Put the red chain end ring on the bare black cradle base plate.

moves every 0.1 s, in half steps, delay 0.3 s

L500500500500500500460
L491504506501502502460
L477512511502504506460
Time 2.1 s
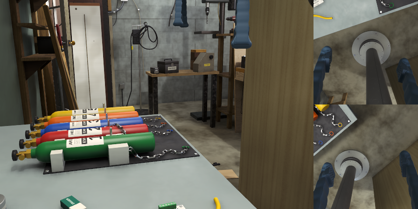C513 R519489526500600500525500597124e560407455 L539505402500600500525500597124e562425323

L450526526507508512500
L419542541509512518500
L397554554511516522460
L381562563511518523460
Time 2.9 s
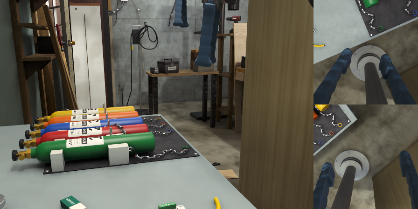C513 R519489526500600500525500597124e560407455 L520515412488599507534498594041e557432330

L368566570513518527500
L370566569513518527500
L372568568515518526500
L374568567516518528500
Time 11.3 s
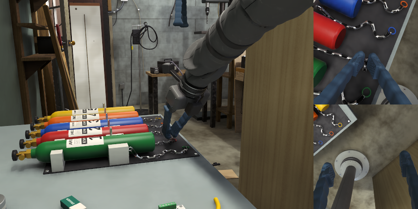C513 R519489526500600500525500597124e560407455 L503565442471582550587500550006e548476339

L500500500500500500520
hold
hold
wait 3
L501496497
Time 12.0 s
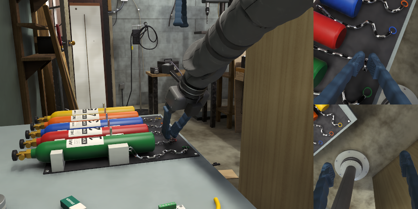C513 R519489526500600500525500597124e560407455 L503566442471582550587500550010e548476339

L502484495
L506464489
L510438481
L516418474
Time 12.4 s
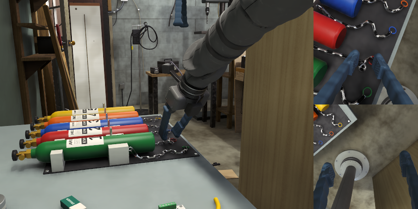C513 R519489526500600500525500597124e560407455 L503565442471582550587500550026e548476339

L516406470
L517406472
L514422475
L512444482
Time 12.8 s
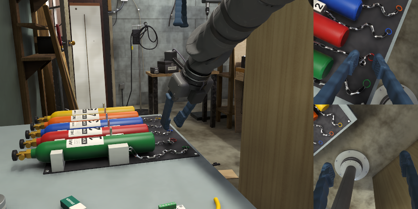C513 R519489526500600500525500597124e560407455 L505555439471582550587500550026e548470335

L507468491
hold
L502496499
hold
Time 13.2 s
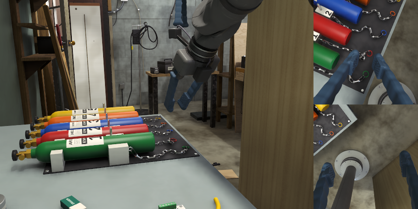C513 R519489526500600500525500597124e560407455 L507543435471582550587500550026e550460329

hold
hold
hold
hold
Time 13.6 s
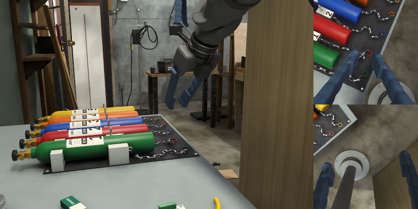C513 R519489526500600500525500597124e560407455 L508542435471582550587500550026e550459328

hold
hold
hold
hold
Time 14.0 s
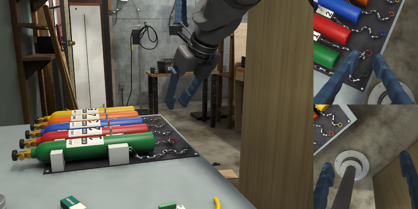C513 R519489526500600500525500597124e560407455 L508542435471582550587500550026e550459328

hold
hold
hold
hold
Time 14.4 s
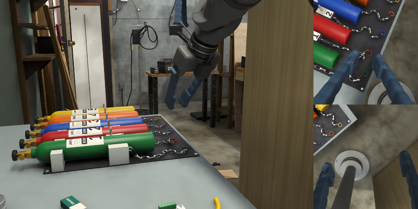C513 R519489526500600500525500597124e560407455 L508542435471582550587500550026e550459328

done
